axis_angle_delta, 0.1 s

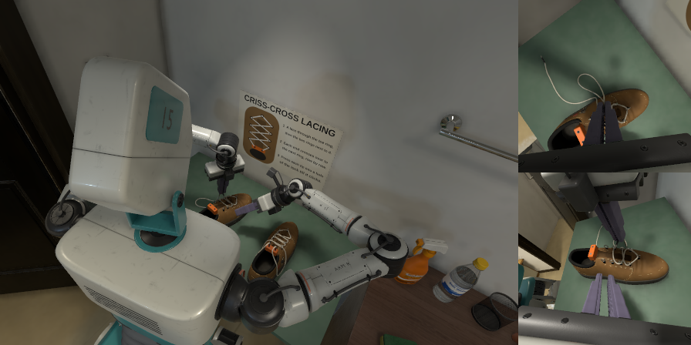R 411 -39 129, -9 70 -71, 88 -28 -39, 12. L 471 69 132, 12 15 -98, 77 -63 0, 4. Base. Camera -180 -269 924, 70 21 -68, 37 -92 9

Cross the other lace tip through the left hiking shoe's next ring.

right position: 0.0 0.0 0.0
left position: -1.2 -1.5 -0.3; rotation: 0.80 -0.60 0.00 3.2; gripper: 0.0
base: 0.0 0.0 0.0
